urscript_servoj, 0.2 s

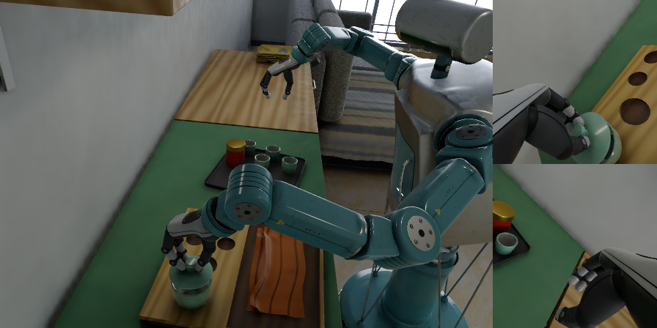R joints 113 68 -83 125 -111 80 -122, 530 -280 151, 0 0 -100, 100 0 0, 39, tips 15 20 125, 21 74 125, 4 74 125. L joints 82 54 -33 61 71 -79 -21, 657 487 119, 0 0 -100, -96 27 0, 14, tips 15 -32 124, 21 -61 125, 4 -60 125. Torso joints 155. Base. Camera 539 1007 659, 5 -85 -52, -99 -10 6
servoj([1.9791, 1.1924, -1.4414, 2.1791, -1.9350, 1.3942, -2.1339]) # right
rq_move(151) # right
set_thumb([0.015, 0.020, 0.125]) # right
set_index([0.021, 0.074, 0.125]) # right
set_middle([0.004, 0.074, 0.125]) # right
servoj([1.4389, 0.9386, -0.5783, 1.0691, 1.2335, -1.3782, -0.3586]) # left
rq_move(218) # left
set_thumb([0.015, -0.032, 0.124]) # left
set_index([0.021, -0.061, 0.125]) # left
set_middle([0.004, -0.060, 0.125]) # left
set_torso([0.155])
set_base([0.000, 0.000, 0.0000])

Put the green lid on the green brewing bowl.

set_index([0.021, 0.073, 0.125]) # right
servoj([1.4126, 0.9446, -0.5737, 1.0821, 1.2376, -1.3617, -0.3559]) # left
rq_move(253) # left
set_thumb([0.016, -0.045, 0.120]) # left
set_index([0.020, -0.053, 0.122]) # left
set_middle([0.004, -0.056, 0.123]) # left
